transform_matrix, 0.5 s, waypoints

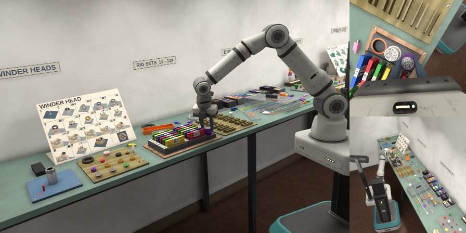R 549 -263 52, -16 -16 -97, -71 70 0, 37. Base. Camera 1124 906 509, -32 -90 -28, -93 35 -8
matrix: -0.686 -0.711 -0.158 0.549 -0.691 0.704 -0.165 -0.263 0.229 -0.004 -0.974 0.052; gripper: 0.037
base: 0.000 0.000 0.000

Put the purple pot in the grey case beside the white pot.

matrix: -0.679 -0.717 -0.158 0.549 -0.697 0.697 -0.166 -0.264 0.229 -0.002 -0.973 0.044; gripper: 0.052
